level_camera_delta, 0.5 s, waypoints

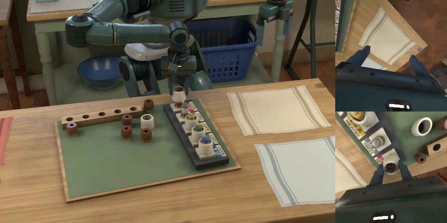R 19 922 1470, 0 100 0, -100 0 0, 41. L 333 777 1565, 0 100 0, 81 0 59, 110. Base. Camera 1849, -1 56 83, 100 2 0

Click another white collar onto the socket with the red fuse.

R500526501500500500490 L500500500 B500500500
